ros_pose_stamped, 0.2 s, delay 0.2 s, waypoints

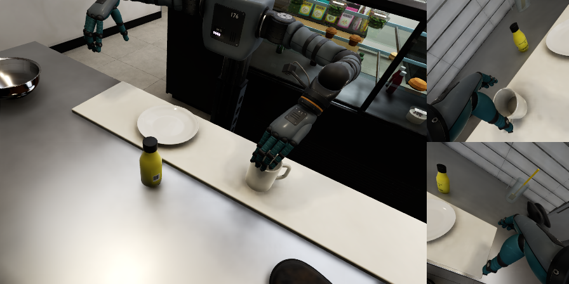R 448 -240 210, 0 14 -99, 100 -5 -1, 96, tips 15 -13 123, 21 106 124, 4 106 125, -13 107 122, -28 104 102. L 518 351 143, 0 0 -100, -93 37 0, 96, tips 15 12 123, 21 -106 124, 4 -106 125, -13 -107 122, -28 -104 102. Camera 1007 371 575, -68 -25 -69, -47 87 15
right_pose: {position: {x: 0.4476, y: -0.2398, z: 0.2096}, orientation: {x: -0.724, y: -0.686, z: -0.048, w: 0.053}}
right_gripper: {position: 0.0960}
right_thumb: {thumb_x: 0.0153, thumb_y: -0.0125, thumb_z: 0.1229}
right_index: {index_x: 0.0214, index_y: 0.1059, index_z: 0.1242}
right_middle: {middle_x: 0.0040, middle_y: 0.1063, middle_z: 0.1253}
right_ring: {ring_x: -0.0125, ring_y: 0.1067, ring_z: 0.1216}
right_little: {little_x: -0.0281, little_y: 0.1044, little_z: 0.1022}
left_pose: {position: {x: 0.5182, y: 0.3507, z: 0.1433}, orientation: {x: -0.559, y: 0.829, z: -0.001, w: 0.001}}
left_gripper: {position: 0.0960}
left_thumb: {thumb_x: 0.0150, thumb_y: 0.0120, thumb_z: 0.1231}
left_index: {index_x: 0.0211, index_y: -0.1057, index_z: 0.1242}
left_middle: {middle_x: 0.0040, middle_y: -0.1062, middle_z: 0.1253}
left_ring: {ring_x: -0.0126, ring_y: -0.1069, ring_z: 0.1215}
left_little: {little_x: -0.0282, little_y: -0.1044, little_z: 0.1022}

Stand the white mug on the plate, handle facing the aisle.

right_pose: {position: {x: 0.4476, y: -0.2397, z: 0.2096}, orientation: {x: -0.724, y: -0.686, z: -0.048, w: 0.053}}
right_thumb: {thumb_x: 0.0149, thumb_y: -0.0120, thumb_z: 0.1231}
right_index: {index_x: 0.0211, index_y: 0.1056, index_z: 0.1243}
right_ring: {ring_x: -0.0126, ring_y: 0.1067, ring_z: 0.1216}
left_pose: {position: {x: 0.5178, y: 0.3511, z: 0.1036}, orientation: {x: -0.560, y: 0.828, z: -0.002, w: -0.002}}
